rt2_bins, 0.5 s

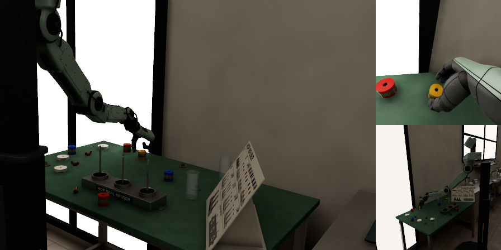R 846 -63 53, 29 23 -93, 62 -78 0, 62, tips 20 16 149, 31 97 150, 8 97 150, -13 48 80. Base. Camera -1035 -795 660, 94 25 -23, 27 -96 5

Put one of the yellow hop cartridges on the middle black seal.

0 128 128 117 128 128 128 194 128 139 128 128 118 128 128 119 128 128 128 128 128 128 128
